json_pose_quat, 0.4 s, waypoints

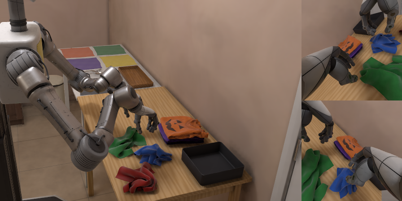R 560 -149 915, 1 0 -100, 94 35 1, 32, tips 15 26 134, 25 75 136, 6 75 135, -11 75 131. L 538 25 898, 0 0 -100, -97 25 0, 30, tips 15 -27 135, 24 -74 135, 6 -74 135, -11 -75 131. Base. Camera 230 -1492 1747, 23 87 -44, 97 -24 4
{"right": {"position": [0.560, -0.149, 0.915], "rotation": [0.004, 0.572, 0.820, 0.002], "gripper": 0.032, "thumb": [0.015, 0.026, 0.134], "index": [0.025, 0.075, 0.136], "middle": [0.006, 0.075, 0.135], "ring": [-0.011, 0.075, 0.131]}, "left": {"position": [0.538, 0.025, 0.898], "rotation": [0.003, -0.611, 0.792, 0.001], "gripper": 0.030, "thumb": [0.015, -0.027, 0.135], "index": [0.024, -0.074, 0.135], "middle": [0.006, -0.074, 0.135], "ring": [-0.011, -0.075, 0.131]}, "base": [0.000, 0.000, 0.000]}

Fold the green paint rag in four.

{"right": {"position": [0.515, -0.140, 0.879], "rotation": [0.004, 0.545, 0.839, 0.007], "gripper": 0.034, "thumb": [0.014, 0.026, 0.134], "index": [0.025, 0.076, 0.136], "middle": [0.006, 0.076, 0.135], "ring": [-0.011, 0.076, 0.131]}, "left": {"position": [0.548, 0.011, 0.897], "rotation": [0.000, -0.510, 0.860, -0.003], "gripper": 0.031, "index": [0.024, -0.075, 0.135], "middle": [0.006, -0.075, 0.134]}, "base": [-0.001, 0.000, 0.000]}
